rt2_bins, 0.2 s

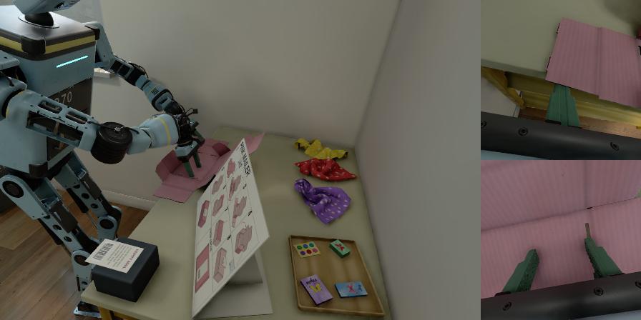R 506 64 17, 31 -6 -95, -20 -98 0, 68. L 483 368 -2, 73 -16 -67, -20 -98 1, 0. Base. Camera 706 -896 652, -1 86 -51, 100 5 7

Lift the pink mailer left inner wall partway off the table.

0 128 128 128 128 128 128 98 135 129 148 117 143 126 255 128 128 128
